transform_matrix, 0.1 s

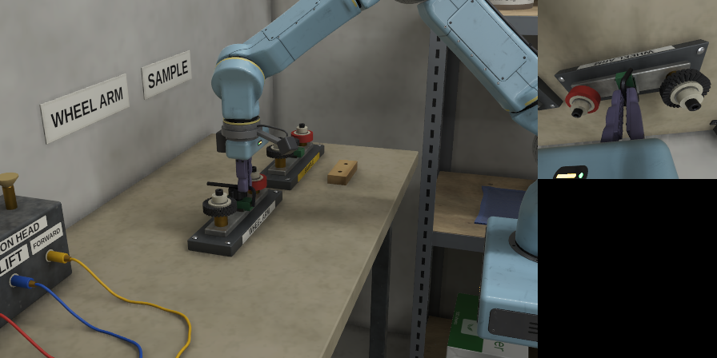R 593 162 930, 0 0 -100, 1 100 0, 6. Camera 190 1119 1337, 33 -87 -36, -94 -34 -3
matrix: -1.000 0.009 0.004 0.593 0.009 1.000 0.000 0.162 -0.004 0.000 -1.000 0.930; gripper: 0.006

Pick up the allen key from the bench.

matrix: -1.000 0.008 0.002 0.593 0.008 1.000 0.002 0.163 -0.002 0.002 -1.000 0.928; gripper: 0.000
